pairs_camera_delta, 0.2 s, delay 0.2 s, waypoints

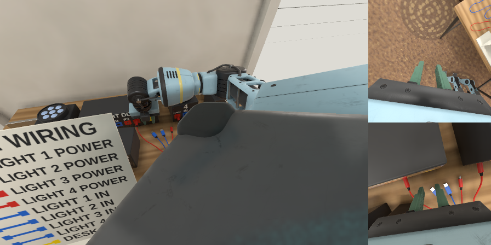R -161 -7 667, -4 47 88, 98 -14 12, 27. L -464 499 -134, -29 49 82, 54 -62 57, 30. Base. Head -58 48. Camera 565, 0 -67 -74

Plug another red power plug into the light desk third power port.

R: position x=+85 y=+7 z=-7 rotation rx=-1.0 ry=+1.7 rz=+1.9 | L: position x=+0 y=+0 z=-1 rotation rx=+0.1 ry=+0.1 rz=-0.2 | base forward=+0 left=+0 turn_left=+0.0 | head pan=+0.6 tilt=-0.1
